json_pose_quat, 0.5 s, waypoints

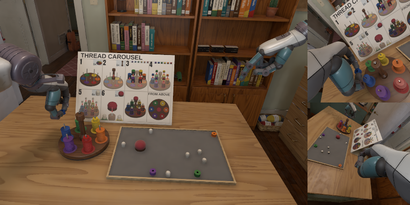R 802 -261 252, 0 0 -100, 39 92 0, 0, tips 44 96 117, 40 136 150, 8 50 80. L 805 453 128, 0 0 -100, -100 9 0, 6, tips 25 -38 133, 27 -74 135, 9 -56 78. Camera 181 204 530, 86 -10 -50, -10 -99 3
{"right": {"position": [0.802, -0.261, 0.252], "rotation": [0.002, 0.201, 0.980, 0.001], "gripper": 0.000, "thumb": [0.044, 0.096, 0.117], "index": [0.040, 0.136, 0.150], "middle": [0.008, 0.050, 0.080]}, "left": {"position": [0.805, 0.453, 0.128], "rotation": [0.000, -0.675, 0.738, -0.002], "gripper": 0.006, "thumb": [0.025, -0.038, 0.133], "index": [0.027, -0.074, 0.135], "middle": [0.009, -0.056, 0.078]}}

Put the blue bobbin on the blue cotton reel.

{"right": {"position": [0.802, -0.261, 0.251], "index": [0.040, 0.136, 0.149], "middle": [0.008, 0.049, 0.080]}, "left": {"position": [0.805, 0.456, 0.095], "rotation": [0.000, -0.676, 0.737, -0.002], "gripper": 0.000, "thumb": [0.026, -0.044, 0.132], "index": [0.027, -0.069, 0.133], "middle": [0.009, -0.055, 0.079]}}
